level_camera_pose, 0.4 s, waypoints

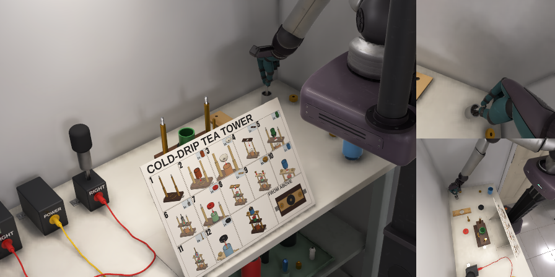R 133 1084 1780, 0 100 0, -41 0 91, 0, tips 15 36 125, 16 54 126, 6 43 66, -10 41 59, -21 40 54. Base. Camera 1170, -3 59 81, 100 5 0
R533771695500600500459500591000t500500500i500500500m500500500r500500500l500500500 B500500500

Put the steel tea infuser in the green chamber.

R533768695t501508498i501492497m500501498r499501498l500500499
